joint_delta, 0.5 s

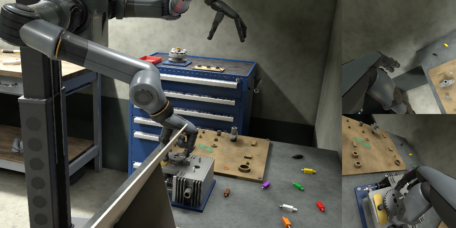R joints -17 90 -3 103 105 -37 -30, 479 -494 97, 0 0 -100, 90 44 1, 33, tips 16 10 123, 26 73 125, 6 45 64, -13 42 57. L joints 80 39 -57 104 54 -95 74, 606 -12 363, 0 0 -100, -100 0 0, 96, tips 17 13 122, 29 -106 123, 6 -107 125, -18 -107 121. Torso joints 746. Base. Camera 523 -1417 522, -7 95 -32, 99 9 4

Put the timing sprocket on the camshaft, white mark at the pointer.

R509492489496493501499485t504514499i499486497m500500500r500501499 B500500500
